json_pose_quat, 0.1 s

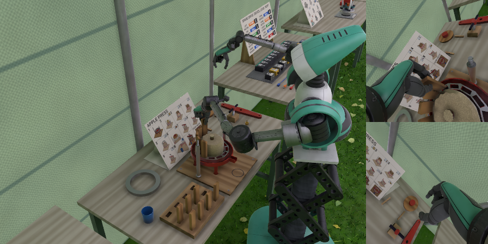R 491 -535 392, 0 0 -100, 99 -14 0, 27, tips 16 18 124, 15 77 125, 6 43 74, -10 40 66, -21 39 59. L 528 -155 235, 0 0 -100, -60 80 0, 9, tips 15 -35 124, 24 -59 126, 6 -59 126, -10 -43 56, -22 -42 51. Base. Camera 257 1374 1309, 21 -80 -57, -97 -22 -4
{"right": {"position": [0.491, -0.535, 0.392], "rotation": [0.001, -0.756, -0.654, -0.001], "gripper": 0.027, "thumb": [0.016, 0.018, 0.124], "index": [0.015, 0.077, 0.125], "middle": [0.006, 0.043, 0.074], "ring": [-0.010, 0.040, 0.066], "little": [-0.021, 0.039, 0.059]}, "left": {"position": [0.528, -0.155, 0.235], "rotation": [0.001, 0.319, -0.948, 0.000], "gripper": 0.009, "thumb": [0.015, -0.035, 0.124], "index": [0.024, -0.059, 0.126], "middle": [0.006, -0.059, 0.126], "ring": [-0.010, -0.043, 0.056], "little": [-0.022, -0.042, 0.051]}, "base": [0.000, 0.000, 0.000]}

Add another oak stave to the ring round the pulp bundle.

{"right": {"position": [0.491, -0.535, 0.393]}, "left": {"position": [0.528, -0.155, 0.212], "rotation": [0.000, 0.319, -0.948, 0.001], "gripper": 0.000, "thumb": [0.015, -0.050, 0.120], "index": [0.022, -0.051, 0.123], "middle": [0.006, -0.051, 0.123], "ring": [-0.011, -0.043, 0.056], "little": [-0.021, -0.042, 0.051]}}
